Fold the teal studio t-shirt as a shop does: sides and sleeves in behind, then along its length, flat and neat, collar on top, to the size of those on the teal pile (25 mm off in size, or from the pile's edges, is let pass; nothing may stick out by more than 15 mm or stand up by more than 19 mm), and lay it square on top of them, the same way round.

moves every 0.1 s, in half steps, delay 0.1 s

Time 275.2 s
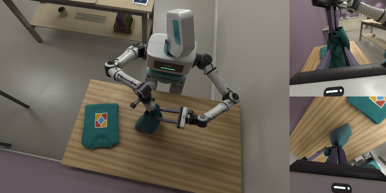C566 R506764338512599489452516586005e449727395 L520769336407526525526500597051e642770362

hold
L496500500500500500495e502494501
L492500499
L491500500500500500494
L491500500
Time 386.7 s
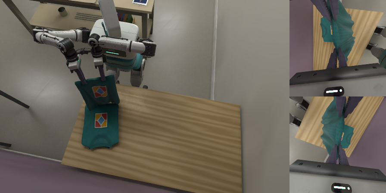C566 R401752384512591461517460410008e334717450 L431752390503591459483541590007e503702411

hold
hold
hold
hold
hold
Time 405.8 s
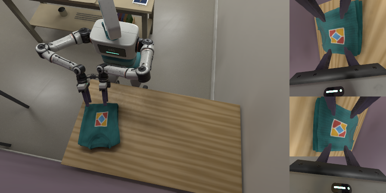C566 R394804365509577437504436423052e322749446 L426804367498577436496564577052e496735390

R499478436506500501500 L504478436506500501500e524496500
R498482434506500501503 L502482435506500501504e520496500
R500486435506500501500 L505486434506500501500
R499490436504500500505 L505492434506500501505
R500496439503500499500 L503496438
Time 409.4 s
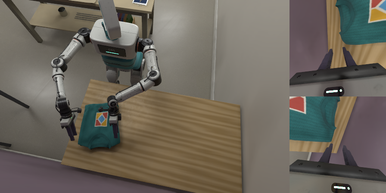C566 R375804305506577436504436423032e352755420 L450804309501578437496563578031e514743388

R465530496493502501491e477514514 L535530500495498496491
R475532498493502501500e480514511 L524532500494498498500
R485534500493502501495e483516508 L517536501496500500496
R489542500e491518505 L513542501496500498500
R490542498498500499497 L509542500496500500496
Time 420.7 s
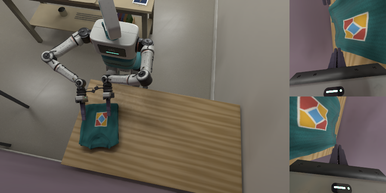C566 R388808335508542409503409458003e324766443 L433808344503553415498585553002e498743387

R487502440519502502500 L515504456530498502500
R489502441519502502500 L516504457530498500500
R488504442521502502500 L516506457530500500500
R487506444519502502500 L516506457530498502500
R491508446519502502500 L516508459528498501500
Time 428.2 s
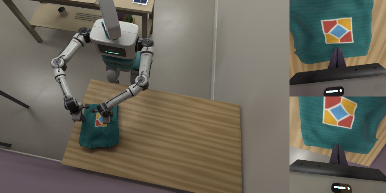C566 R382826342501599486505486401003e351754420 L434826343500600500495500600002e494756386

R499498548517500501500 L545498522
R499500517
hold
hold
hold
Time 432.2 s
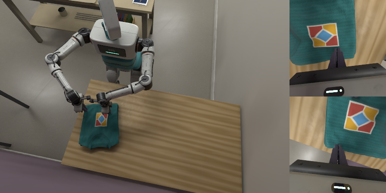C566 R383825362501600496506496400003e341751426 L429825359500600496495504600002e500753386

R509478504477500497500 L499478517476500500500
R511476505475500498500 L499476517476500500500
R513474506473500497500 L499476517474500500500
R513476506472498494500 L499476517472502499500
R511476505469498495500 L497476516470502500500
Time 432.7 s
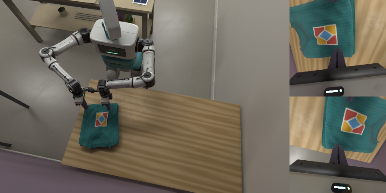C566 R386818364503596472505472404003e332747435 L429818363499596471495529596002e504745387

R512476503469500495500 L498476514469500502500
R512478503469500495500 L499478513469500502500
R509482500467498496500 L497482507468500499500e477474508
R507486499467498496500 L497484503466500498500
R507488499467500496500 L496486498466502498500
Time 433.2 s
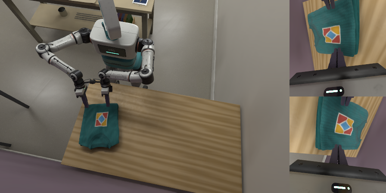C566 R389812364507582444505443418003e324748445 L428812366498582443496557582002e501738388

R506490496465500496500e480520526 L498490495466500498500
R507492494464500497500 L500492496466500498500
R504492495466500498500 L498492495466500498500
R504490495468500499500 L498492495468500499500
R504490495468500499500 L497492497468500497500
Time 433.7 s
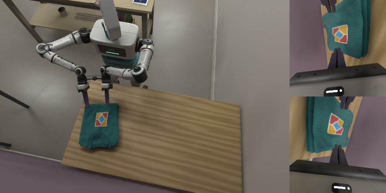C566 R391810364509559420503420441003e319755451 L428809365499559419497581559002e490736390

R504490495470500500500 L500492496470500498500
R504492495472500499500 L498492495472500499500
R504492495472498499500 L497492497475500498500e455506513
R502492496474500500500 L499492497475500498500
R502492496477500499500 L499492497477500499500
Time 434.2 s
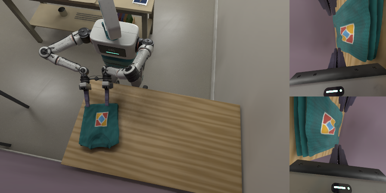C566 R392807362510535407502407465003e317766453 L427807364499535406498594535002e478739393

R503494497481500498500 L499496497483500499500
R501496498489500500500 L499496497489500500500
L500498500
hold
hold
R494500489502500501500 L508502491504498500500
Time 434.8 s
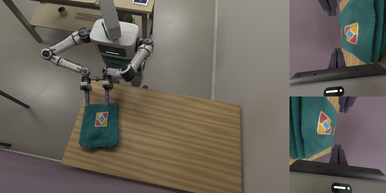C566 R392806362510525404501403475003e318771454 L427806364500524403499597524002e472741394

R486502477506500501500 L518504479509498500500
R482502471508502501500 L523504473511498500500
R479504467511502500500 L524504469511500500500
R475506461514502502500e503470488 L527504464511500500500
R473506458514502502500e504464486 L530506461513498499500
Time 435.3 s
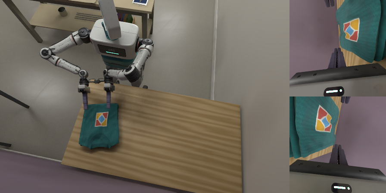C566 R389807357509529405501404471003e318768454 L431807359501530405498595530002e480738392

R474506454516502503500e505466485 L533506455517498501500
R471508450516502503500 L533506453517498501500
R470510448519502502500 L536508452518498499500e560482498
R471510446519502502500 L535510450518498499500e559482499
R471510446519502502500 L536512448520498500500
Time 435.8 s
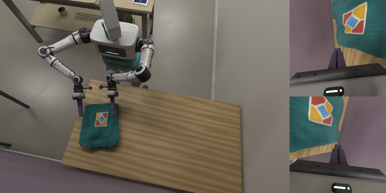C566 R381809342507545411503411455003e320759449 L441809346503545411498589545002e497734390

R471512446521502502500 L536512446520496500500
R471514442519502502500 L535514445520498500500
R472518440517502501500 L532518442517500501500
R473526441514502502500 L533524440513500501500e544528495
R476532439513500501500 L532532442513500501500e538538493
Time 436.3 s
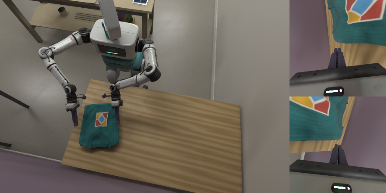C566 R373813326505560420503420440003e328751439 L450813330504560420497580560002e512733390

R482536446513500501500 L526536450513500501500
R485538459511500500500 L518536460511500500500
R490538474509500500500 L509538474509500500500
R493538486506502501500 L504540486506500501500
R499540493504502502500 L501538492504500502500
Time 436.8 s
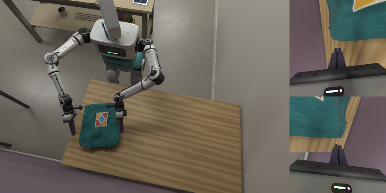C566 R368822313505569428504428431003e338753429 L457823318504569428496572569002e517741389

R501540494502500501500 L501538494502500501500
R502538496 L499536497
R503532499 L498530499e504536495
R508516501e510500491 L491518500
R517506501502500501500e512492492 L483506499
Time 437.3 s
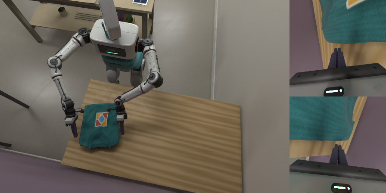C566 R368832312504570429504429430003e341759426 L456832316504570429496571570002e516749387

R523498501 L477498499
R523500501 L476500500
R526498500 L474500500
R525498502 L475498498
R523498501 L477498499
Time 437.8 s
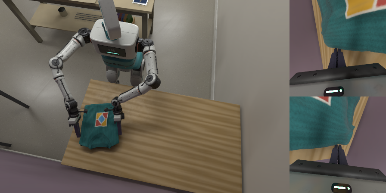C566 R374833312504571430504430429003e344758424 L451833316504570429496571570002e511751386

R522498501 L481498498
R520500500 L485500500
R515500500 L491500500
R511500500 L494500499
R508500501
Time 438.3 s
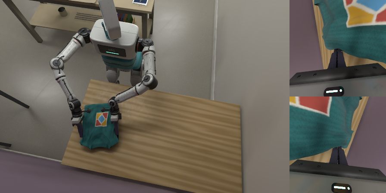C566 R379833312504571430504430429003e346758423 L446833316504570429496571570002e507752386

hold
L498500499
hold
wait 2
R496500500 L504500502
R489500500 L508500501
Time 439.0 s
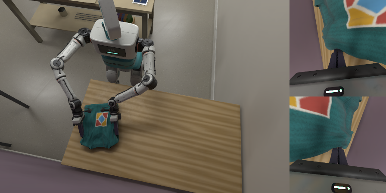C566 R380833313504571430504429429003e346758423 L445833316504570429496571570002e506752386

R481498498 L515498500
R473496497 L522496501
R466492498 L530492502502500501500
R463488499 L532488501
R472476499 L528474501500500500500
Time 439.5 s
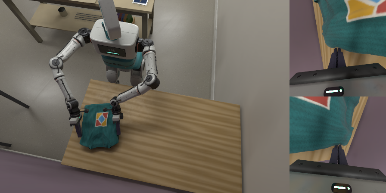C566 R376832312504571430504430429003e344758424 L449832316504570429496571570002e511751386

R481462498 L519462502e523470508
R498446499 L503448499e508462508
R513440501500500500508 L489442500501500498509
R519456502503500499500 L480456500503500499500
R522476501504500500519e513478495 L477474497504500502520
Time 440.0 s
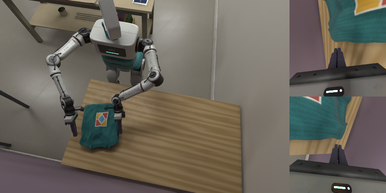C566 R371822312504571429504429429003e341753426 L454822316503571429496571570002e516743388

R527484499505500498500 L474482495506500502500
R529482499505498498529 L471482496506502502518
R530480500507498499500 L468480497506502502500
R533478499507498499513 L467478496508502501514
R536476498507498499500 L467476496508502501500
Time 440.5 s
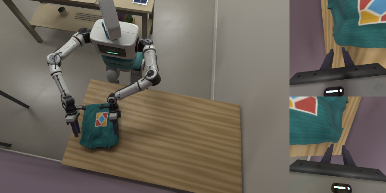C566 R379814312506574433504433426035e345749424 L446814316502574433496567574035e511741388

R535476500509500500513 L465476496507502503512
R537478501509500500500 L465478496507500503500
R535478500507498499511 L467478496506500501511
R530480500507498499500 L468478497506502502500
R528480501507498499508 L471480496506502502508
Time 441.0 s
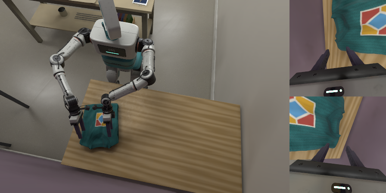C566 R388809312507579439504439421071e352746421 L437809315500579438495562579070e503740388

R529482499 L476484496506502502500
R520486498503500499500 L479486498
R511492500503500499500 L486490498502500501500
hold
L500500500
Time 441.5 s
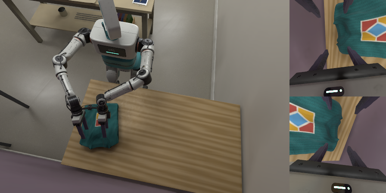C566 R395804312508582443504442418080e358745419 L430804314498582442496558582080e497740388

hold
hold
R499500506497500501500 L503502503501502507500
R498502514494500499497e477484512 L503504508503504514500e538496499
R498502519491500500500 L506504511505504519500
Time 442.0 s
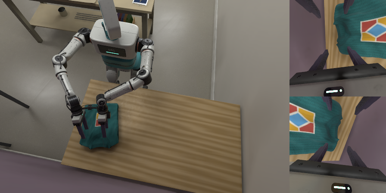C566 R395804313508581442504442419080e357745419 L430804314496582443495557582080e499740388

R498502525491500500500 L505502513506504522500
R496502529490500498500 L505506513507506525500
R495502531487500499500 L507506514506506527500
R496502533486500498500 L508504517505506528500
R497504536486500498496 L508504517506506531500
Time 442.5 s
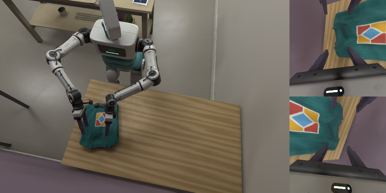C566 R394804320508575434504434425077e347740425 L432805318476581447487551585080e514743388

R494504539485500500500 L508504517507508534500
R495504541485500500500 L509504519509508534500
R497504542483500499500 L508502521508508536500e566532520
R496504544483500499496 L508502521506508535500
R496502544483500499500e460522531 L511502520508508536500
